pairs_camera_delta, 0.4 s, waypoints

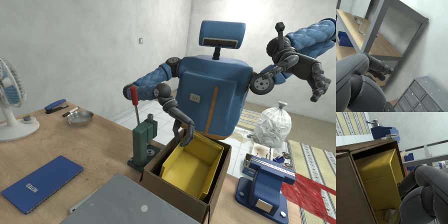R 53 120 606, -15 98 -13, 96 11 -27, 0, tips 17 38 122, 24 51 124, 6 52 123, -13 52 122. L 327 -82 415, -69 63 -35, -67 -38 63, 96, tips 17 13 122, 29 -106 124, 6 -107 125, -18 -107 121. Camera 1426, 7 -89 -46

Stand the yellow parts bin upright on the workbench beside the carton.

R: position x=+3 y=-116 z=-56 rotation rx=-5.0 ry=+3.7 rz=-7.3 thumb thumb_x=+3 thumb_y=+20 thumb_z=-8 index index_x=-1 index_y=-16 index_z=-8 middle middle_x=+0 middle_y=-5 middle_z=-3 ring ring_x=+1 ring_y=-9 ring_z=-5 | L: position x=+0 y=+0 z=+0 rotation rx=-0.1 ry=+0.0 rz=+0.0
